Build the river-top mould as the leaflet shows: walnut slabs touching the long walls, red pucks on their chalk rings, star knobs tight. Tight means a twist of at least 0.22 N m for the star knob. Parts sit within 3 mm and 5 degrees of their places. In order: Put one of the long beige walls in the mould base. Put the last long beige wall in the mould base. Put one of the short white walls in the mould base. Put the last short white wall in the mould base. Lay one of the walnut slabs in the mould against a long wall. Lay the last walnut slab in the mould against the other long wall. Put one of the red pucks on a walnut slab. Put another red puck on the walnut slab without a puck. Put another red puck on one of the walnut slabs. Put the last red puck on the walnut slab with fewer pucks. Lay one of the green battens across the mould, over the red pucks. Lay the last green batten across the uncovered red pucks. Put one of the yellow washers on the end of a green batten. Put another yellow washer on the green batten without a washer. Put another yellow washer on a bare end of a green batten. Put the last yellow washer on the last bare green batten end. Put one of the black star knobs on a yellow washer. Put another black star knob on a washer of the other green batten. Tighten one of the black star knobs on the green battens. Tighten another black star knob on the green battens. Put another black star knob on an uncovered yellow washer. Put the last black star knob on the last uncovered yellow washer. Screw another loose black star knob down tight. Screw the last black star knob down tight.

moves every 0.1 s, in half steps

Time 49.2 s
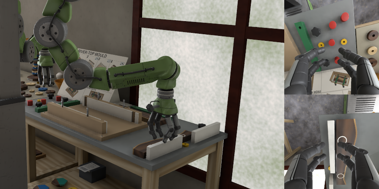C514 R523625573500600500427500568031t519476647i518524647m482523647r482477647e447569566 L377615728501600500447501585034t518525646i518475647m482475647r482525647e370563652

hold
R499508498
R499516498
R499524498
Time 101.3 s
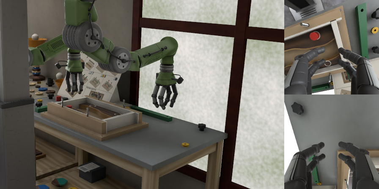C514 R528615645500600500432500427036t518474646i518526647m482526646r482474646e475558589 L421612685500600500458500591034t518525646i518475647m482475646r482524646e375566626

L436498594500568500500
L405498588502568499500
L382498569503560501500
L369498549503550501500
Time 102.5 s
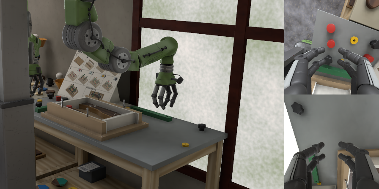C514 R528615645500600500432500427036t518474646i518526647m482526646r482474646e475558589 L363626715501600499546501589034t518525646i518475647m482475646r482525646e375564639

L496538500503502501500
L501516497
hold
hold
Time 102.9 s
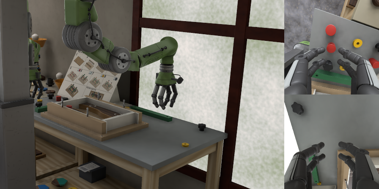C514 R528615645500600500432500427036t518474646i518526647m482526646r482474646e475558589 L362631715500600500547500589034t518525646i518475647m482475646r482525646e375565639

L499500498
L501504497
L502510495
L502516495
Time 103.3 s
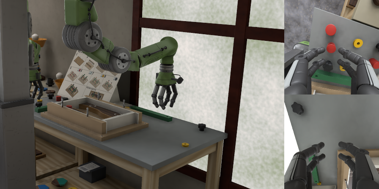C514 R528615645500600500432500427036t518474646i518526647m482526646r482474646e475558589 L362632715500600500547500589034t518525646i518475647m482475646r482525646e375565639

L500522496
L501522497
L499518498
L499512498t500495500i500505500m500505500r500495500
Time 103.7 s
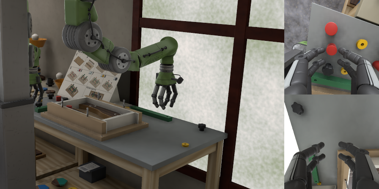C514 R528615645500600500432500427036t518474646i518526647m482526646r482474646e475558589 L363637714500600500547500589034t518525646i518475647m482475646r482525646e375566639

L499506498t500490500i500510500
Lt500496500i500505500m500505500r500495500
L499500498t500501500i500500499m500505500r500495500
Li500500499m500505500r500495500
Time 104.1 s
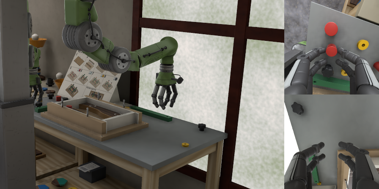C514 R528615645500600500432500427036t518474646i518526647m482526646r482474646e475558589 L362638714500600500546500589026t518520647i518479647m482481646r482519647e375567639

Lt500497499i500505499m500502499r500498499
Lt500493498i500510497m500505497r500495497
Lt500489497i500515496m500509496r500491496
Lm500509497r500491497
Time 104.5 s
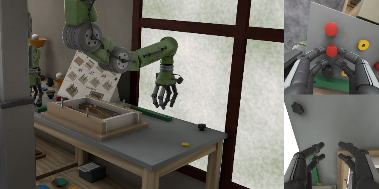C514 R528615645500600500432500427036t518474646i518526647m482526646r482474646e475558589 L362638714500600500546500589023t518519646i518480646m482488644r482512644e375567639

L499490498i500514495
L501480497
L502468499
L506456500501504502500
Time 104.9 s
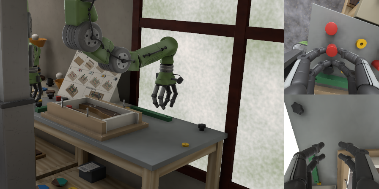C514 R528615645500600500432500427036t518474646i518526647m482526646r482474646e475558589 L363635714500600500547500589023t518519647i518481646m482493643r482507643e375566638

L520444496501512502500
Re501502502 L539440494500522500500e505476491
L567448494499536498500
L590464492499548498500
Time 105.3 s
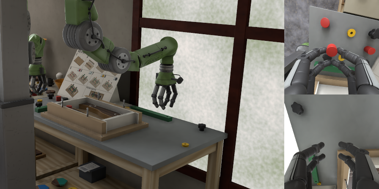C514 R528615645500600500432500427036t518474646i518526647m482526646r482474646e475558589 L370623714500600501559500580023t518519647i518481646m482493643r482507643e376562637

L613478489500560500500
L629486487500570500500
R499498498 L634488478499578498500
L636488469499584498500
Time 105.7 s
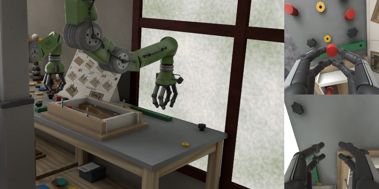C514 R528615645500600500432500427036t518474646i518526647m482526646r482474646e475558589 L395620711499600500590501544023t518519647i518481646m482493643r482507643e379561636

L631488456499588498500
L626488445499590498500
L617488431499590498500
L605488425499588498500
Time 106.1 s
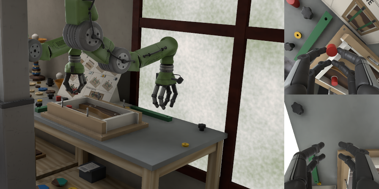C514 R528615645500600500432500427036t518474646i518526647m482526646r482474646e475558589 L421618701499600501599501483023t518519647i518481646m482493643r482507643e381559635

L589492428499578498500
L573500437499566498500
L553518451497550499500
L538536467497536499500
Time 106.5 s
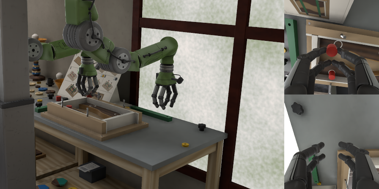C514 R528615645500600500432500427036t518474646i518526647m482526646r482474646e475558589 L437618688499600501580501440023t518519647i518481646m482493643r482507643e383558634

L521542483498520496500
L508536492498510496500
L500522496
hold
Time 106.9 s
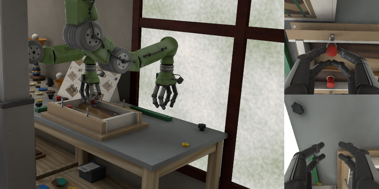C514 R528615645500600500432500427036t518474646i518526647m482526646r482474646e475558589 L440625686500600500573500432023t518519647i518481646m482493643r482507643e383560634

hold
hold
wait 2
L498500501
hold
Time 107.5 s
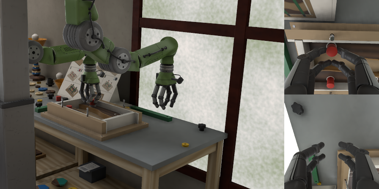C514 R528615645500600500432500427036t518474646i518526647m482526646r482474646e475558589 L440626686500600500573500432023t518519647i518481646m482493643r482507643e383560634

hold
hold
L497502499
L497506497
L497508497
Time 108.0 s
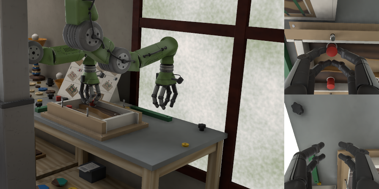C514 R528615645500600500432500427036t518474646i518526647m482526646r482474646e475558589 L440627686500600500573500432023t518519647i518481646m482493643r482507643e383561634

L499508498t500492498i500510497
L499504498503498501500t500497499i500504499m500501500r500499500
Lt500501500i500499500m500499500r500501500
L497500499500500500500i500499500m500498500r500502500
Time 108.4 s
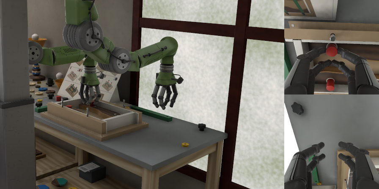C514 R528615645500600500432500427036t518474646i518526647m482526646r482474646e475558589 L440627686500600501574501433026t518520647i518479647m482492643r482508643e383561633

L497496499t500502500i500499500m500497500r500503500
L499478498t500502500i500498500m500497500r500503500
L500458500t500505500i500495500m500492501r500508501
L496450502500498500500t500504500i500496500m500489503r500511503
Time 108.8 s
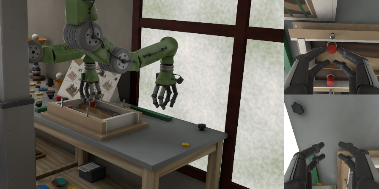C514 R528615645500600500432500427036t518474646i518526647m482526646r482474646e475558589 L440622686500600500574500432033t518524647i518476647m482486643r482514643e383560634

L490456506500494500500t500502500i500498500m500489503r500511503
L475472517500482500500m500492503r500508503
L457488531501468502500m500495501r500505501
L438498548500454500500
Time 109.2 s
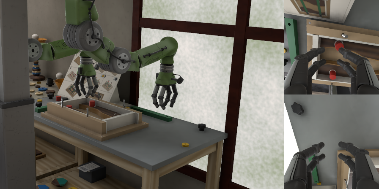C514 R528615645500600500432500427036t518474646i518526647m482526646r482474646e475558589 L434617691500600500584500445035t518526647i518475647m482477646r482523646e382558633

L421500559500442500500m500498500r500502500
L402500567500430500500
L391498570501424502500
L380498566501422502500
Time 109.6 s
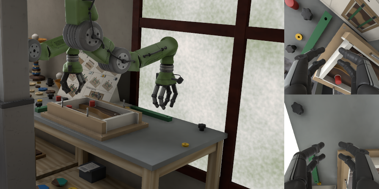C514 R528615645500600500432500427036t518474646i518526647m482526646r482474646e475558589 L414617704500600500600500491035t518526647i518475647m482475646r482525646e380559635

L375498559501422502500
L371498550501424502500
L369498544501426502500
L367500534501428502500
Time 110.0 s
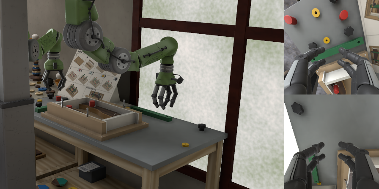C514 R528615645500600500432500427036t518474646i518526647m482526646r482474646e475558589 L388617715501600499590499543035t518526647i518475647m482475646r482525646e378560638

L366500526501430502500
L367500519501434502500
L372500515501438502500
L390506512502448504500
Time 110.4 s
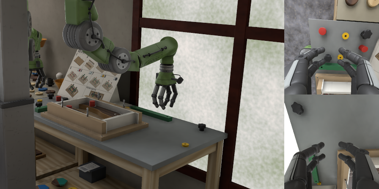C514 R528615645500600500432500427036t518474646i518526647m482526646r482474646e475558589 L361617719501600500561499579035t518526647i518475647m482475646r482525646e375560642

L412518509500458504500
L443538504501472502500
L468556502501484502500
L487558499501494502500
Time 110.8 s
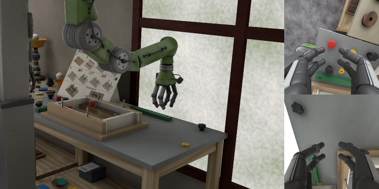C514 R528615645500600500432500427036t518474646i518526647m482526646r482474646e475558589 L351626720500600500546500589035t518526647i518475647m482475646r482525646e372562646

L496546500
L499526498
hold
hold
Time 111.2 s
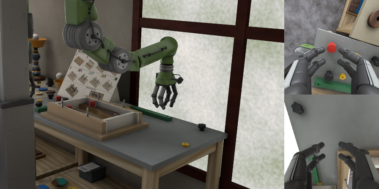C514 R528615645500600500432500427036t518474646i518526647m482526646r482474646e475558589 L350631720500600500546500589035t518526647i518475647m482475646r482525646e372564646

hold
hold
hold
L501498497
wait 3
Re501510502 L501506497e501512502
L501514497
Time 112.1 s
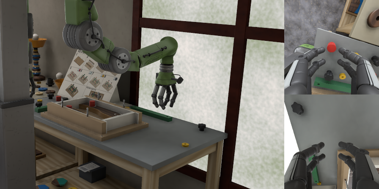C514 R528615645500600500432500427036t518474646i518526647m482526646r482474646e475559589 L351632720500600500546500589035t518526647i518475647m482475646r482525646e372565646

L501520497
L500520500
L499522498499500498500
L499516498t500496500i500503500m500502500r500498500
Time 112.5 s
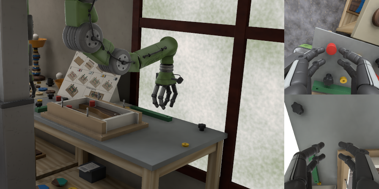C514 R528615645500600500432500427036t518474646i518526647m482526646r482474646e475559589 L351636720500600500546500589035t518526647i518475647m482475646r482525646e372566646

L499508498t500494500i500509500m500508500r500492500
L501504497t500494500i500505500m500509500r500496500
Lt500494500i500506500m500504500r500495500
L501500497t500499499i500500499m500504500r500495500
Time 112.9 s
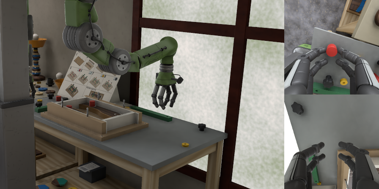C514 R528615645500600500432500427036t518474646i518526647m482526646r482474646e475559589 L351638720501600500546500589025t518520647i518479647m482483646r482519646e372567647

Lt500496498i500506498m500503499r500496499
Lt500493497i500512496m500508497r500493497
L499498498t500490497i500516495m500511496r500490496
L499490498
